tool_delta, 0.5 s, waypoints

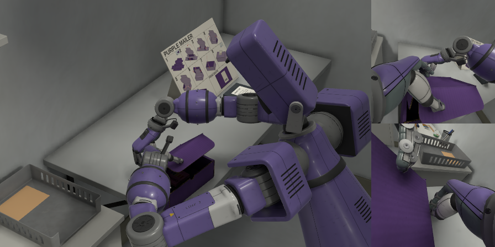R -131 1218 1605, 16 98 -13, -93 11 -36, 0, tips 14 45 123, 22 53 126, 4 50 125, -12 51 122. L -57 1100 1506, 56 57 59, 77 -10 -63, 80, tips 15 -1 125, 21 -95 126, 4 -95 125, -13 -96 122. Base. Camera 1273, 0 54 84, 100 0 0

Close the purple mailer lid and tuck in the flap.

R500500500t500500500i499498500m500500501r500500500 L485504510515500522456t501472498i499521499m500516499r500506500 B500500500
